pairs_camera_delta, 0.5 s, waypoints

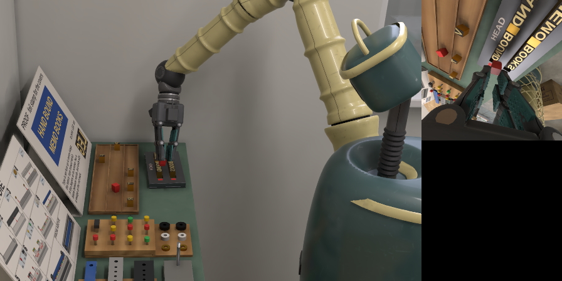R -129 41 2001, -5 100 -7, 93 7 37, 16. Base. Camera 997, 5 -90 -43

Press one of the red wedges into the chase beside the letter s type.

position x=+32 y=+17 z=-8 rotation rx=-1.1 ry=+7.3 rz=+5.5 grip=-16
